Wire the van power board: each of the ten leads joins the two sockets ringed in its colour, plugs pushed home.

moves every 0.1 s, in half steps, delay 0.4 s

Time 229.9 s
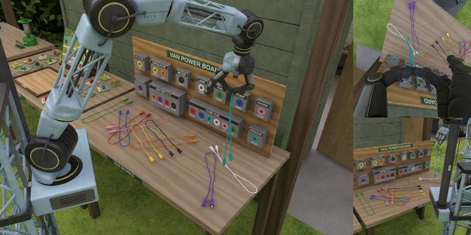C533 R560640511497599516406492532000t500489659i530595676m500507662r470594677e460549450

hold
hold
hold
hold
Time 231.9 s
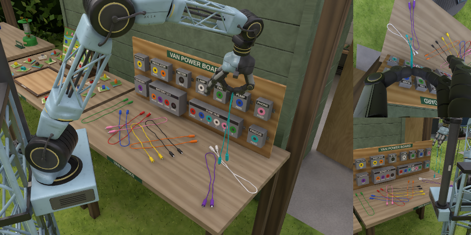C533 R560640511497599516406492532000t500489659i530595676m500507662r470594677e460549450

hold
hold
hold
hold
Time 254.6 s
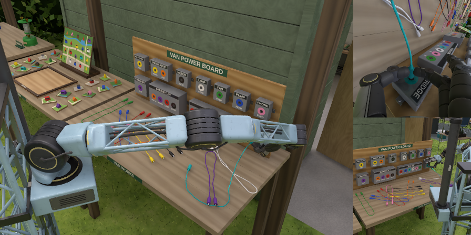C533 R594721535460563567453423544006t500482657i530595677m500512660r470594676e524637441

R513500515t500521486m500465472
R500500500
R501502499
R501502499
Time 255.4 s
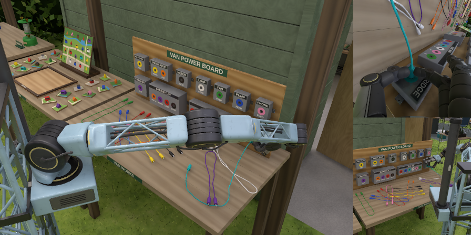C533 R595721537460563567453423544006t500483657i530595677m500512661r470594676e524638443

R501500499
hold
hold
Rt500511493m500480488
R503502500t500499500m500499500
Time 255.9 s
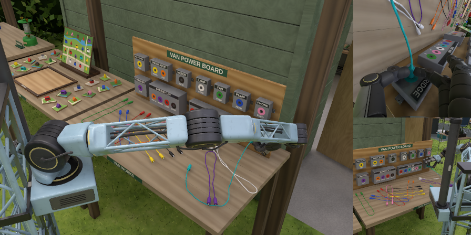C533 R595721537460563567453423544006t500483657i530595677m500512661r470594676e525638443

Rm500500501
R501502501t500499500m500501500
Rt500499500
R499502499t500498500m500500499
R484502482t500495500i500502499m500503499r500502499
R468498462t500495500i500516491m500505499r500515492
R455486436t500498500i500522487m500505498r500520489
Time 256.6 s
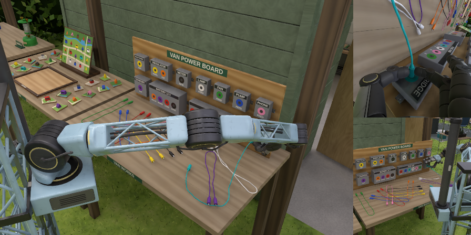C533 R596721536460563567453423544009t500482657i530595677m500515662r470594676e525638443

R450472416i500522486m500502499r500520488
R449456406499498499500t500498501i500515489m500504500r500517488
R448448407495496494500t500497501i500509492m500504501r500511491
R430460432487488485500i500506495r500507494e452404441
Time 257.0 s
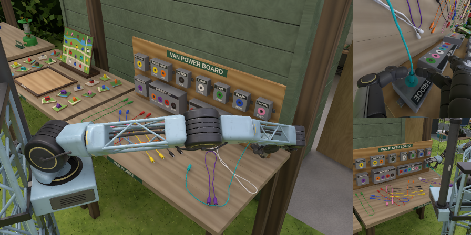C533 R591721531460563567453424544017t500477657i530602673m500518660r470602673e524635438

R408480462480482478500t500498500m500502500r500504497
R395498485476480471500i500502498
R388508499475478466500
R385512507476476465500
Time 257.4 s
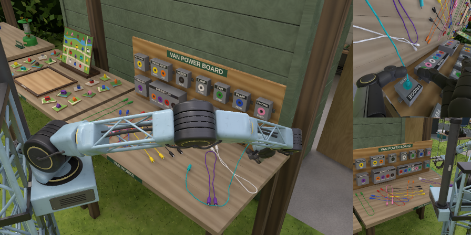C533 R580712513462566565449427545023t500476658i530621660m500522660r470622659e516618420

R386514509478476464500
R388516508479478462500
R385520507479478459500
R389532506482478462500
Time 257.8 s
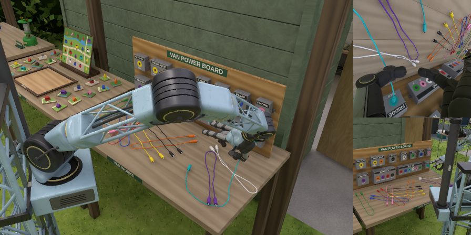C533 R558712510471583548428448546025t500475658i530624657m500523660r470625657e504594417

R402550508486482470500e457446574
R426566505491486478500e487480572
R456570505495492488500e513506559
R477564505e526522544
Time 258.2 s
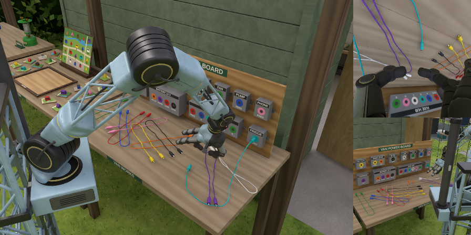C533 R535717511490595531410478538025t500475658i530624657m500523660r470625657e489572427

R491550502e527524530
R497534500e520518519
R500514500e511508509
R500504500e503502503
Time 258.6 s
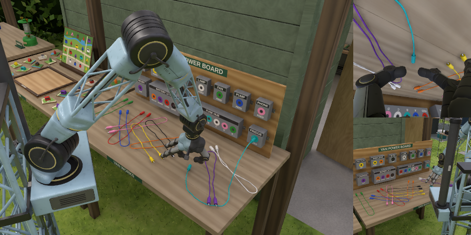C533 R521731513501597526405493531025t500475658i530624657m500524660r470625657e484566441

hold
hold
R498510504
R497520508
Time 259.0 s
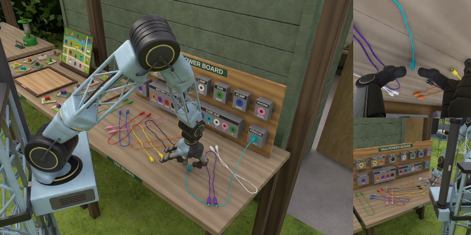C533 R521737513501597526405493531025t500475658i530624657m500524660r470625657e489570445

R498530513499500499500
R498532513
R498530507
R499526501
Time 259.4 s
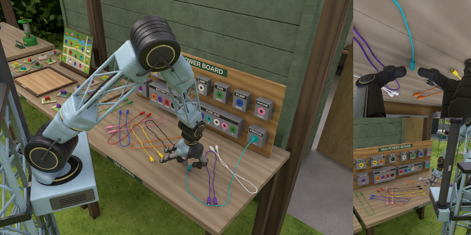C533 R520738514501597525405493531025t500475658i530624657m500524660r470625657e489570446

R500518500
R500512500
R500508500
R500506500
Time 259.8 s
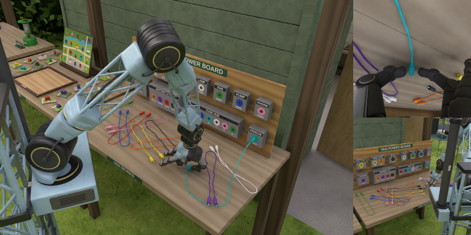C533 R520745516501597525405493531025t500475658i530624657m500524660r470625657e493574452

Rt500500502m500498500
Rt500503502m500495500
hold
Rt500503502m500495500
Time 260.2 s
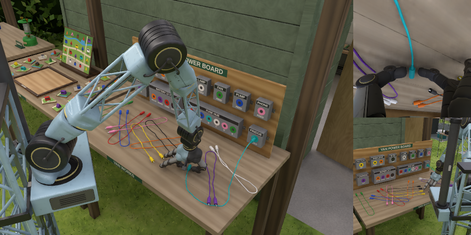C533 R520747516502597525405494531024t500476656i530624657m500524660r470625657e494575454

Rm500495500
Rt500502501m500495500
Rt500502501m500495500
Rt500503501m500495500
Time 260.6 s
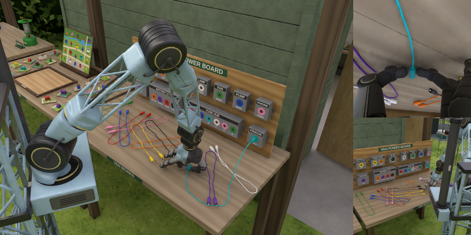C533 R520746515502597525405494531018t500478656i530624657m500519660r470625657e494575454

Rt500500501m500501500
Rt500501500i500499502m500496498r500499501
Rt500503498i500495504m500492495r500495504
Rt500505498i500493506m500489494r500492507
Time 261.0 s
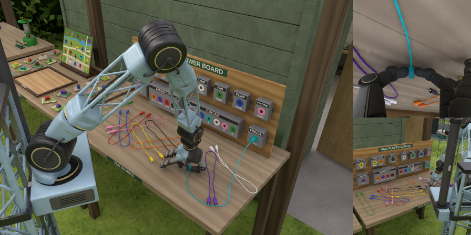C533 R520746515502597525405494531011t500480657i530624657m500514660r470625657e494575454

Ri500492506r500492506
Rt500506499i500492506m500490495r500492506
Ri500492506r500492506
Ri500492506m500490495r500492505
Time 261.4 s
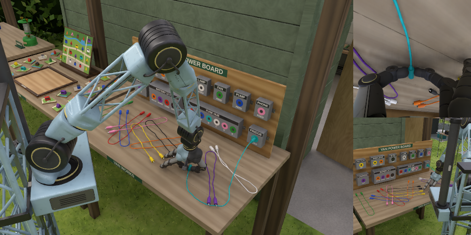C533 R520747516502597525405494531009t500481656i530622659m500513659r470622660e494575454

Ri500492506m500489495r500492505
R500502500t500508497m500486492r500493504
R500492500t500515493i500492505m500476484r500494503
R500478500t500521488i500492505m500468475r500494503
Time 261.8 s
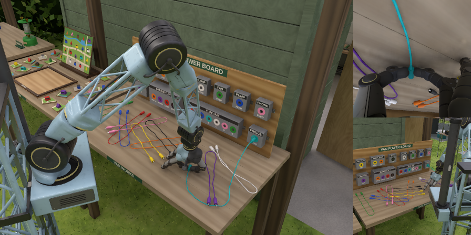C533 R520747516501597525405493531008t500481656i530617663m500512659r470612667e494575454

R500454500t500521487i500492505m500467474r500494503
R500430500500502500500t500518489i500492505m500469478r500492504
R499410501501504507500t500515492i500492505m500473483r500491504e456456448
R500402508506508516500t500513493i500492505m500477486r500491504e462466432
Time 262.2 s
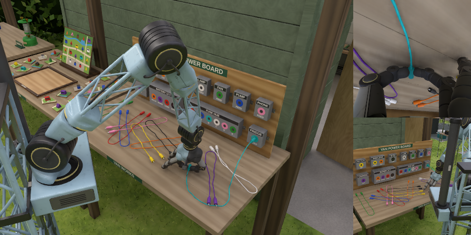C533 R520745516501597525405493531006t500482656i530612666m500512660r470603672e494575452

R502410538513514532500t500515492i500491504m500474483r500495502e496502425
R504426572518522546500t500517489i500492504m500471479r500499500e536540432
R505454598523524552500t500519488m500468476r500502499e561562469
R505480609525524551500t500521486m500466473e574578495
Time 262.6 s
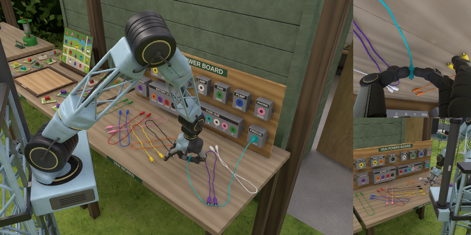C533 R520730516499597525406490533006t500483657i530603672m500512660r470594676e486567446

R512498617529524549500r500502499e580590511
R523506617532526550500e580596525
R536512611532524544500e575602523
R542516602530520535500e573612512
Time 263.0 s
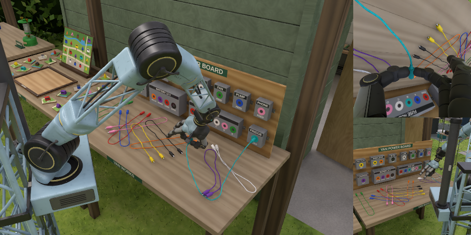C533 R520716532475589539420458544006t500483657i530595676m500512660r470592677e490571435

R547518584520514522500
R549518569511508512500
R544516557
R537516547
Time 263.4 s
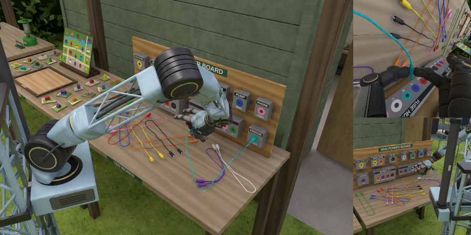C533 R525717556458568560447428544006t500483657i530594677m500512660r470594676e505590441

R531512534501502499500t500519488m500469477
R522508524t500516490i500497501m500473481r500497502
R511504515t500513493i500494502m500478486r500494503
Rt500510495i500495502m500483490r500496502
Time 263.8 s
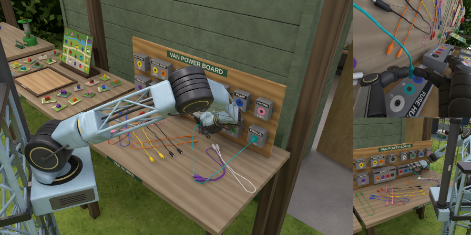C533 R534720570455560566455421541006t500483657i530594677m500512660r470594676e514606447

Ri500499500r500499500
R501500499i500503499r500503499
hold
R503498503i500504499r500503499
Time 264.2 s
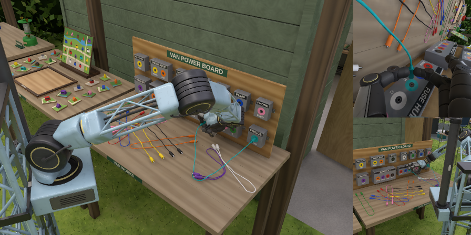C533 R538721574456560567455421541006t500482657i530590678m500512660r470590678e516610451

R504496504500502500500
R508496506
R508496506
R508496506499500501500
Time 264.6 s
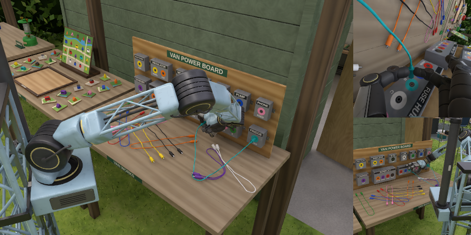C533 R539721574456560567455421541006t500482657i530592677m500512661r470592677e516610451

R508494506499502501500
R508496509499502501500
R507498510i500500499r500501499
R507500510
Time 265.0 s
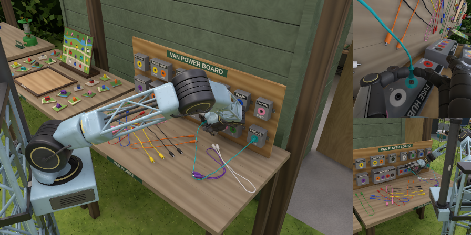C533 R540721576456560567455421541006t500482657i530594677m500512661r470593677e516610452

R505500509
R502502509
R504502510
R505502509
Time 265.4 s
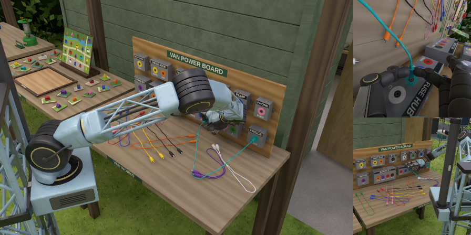C533 R542720577456560567456421542006t500482657i530594677m500512661r470593677e516611454

R508500509m500482489
R509500510t500513493m500478486
R511500512t500515491m500475483
R511498515t500517489m500472479
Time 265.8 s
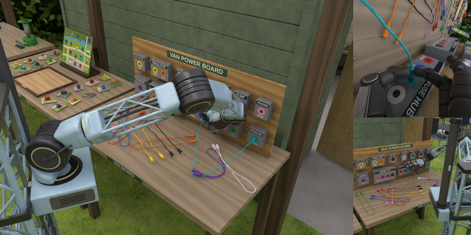C533 R543720579456560567456421542006t500482657i530594676m500512661r470594676e517612456

R513498518t500519488m500469477
R501502501t500521486m500466473
R496500496m500466472
Rt500521486
